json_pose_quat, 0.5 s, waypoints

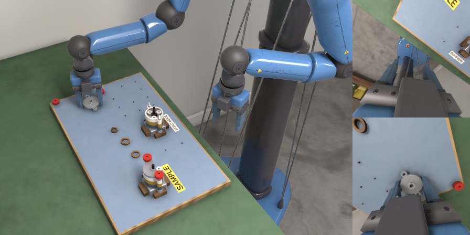R 516 -220 42, -1 1 -100, 94 -33 -1, 57. L 217 169 138, 0 0 -100, 42 -91 0, 67. Base. Camera 779 864 1004, -35 -63 -70, -87 49 0
{"right": {"position": [0.516, -0.220, 0.042], "rotation": [0.008, -0.815, -0.579, 0.000], "gripper": 0.057}, "left": {"position": [0.217, 0.169, 0.138], "rotation": [0.000, -0.976, -0.216, 0.001], "gripper": 0.067}, "base": [0.000, 0.000, 0.000]}

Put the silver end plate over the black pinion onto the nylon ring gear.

{"right": {"position": [0.504, -0.201, 0.089], "gripper": 0.047}}
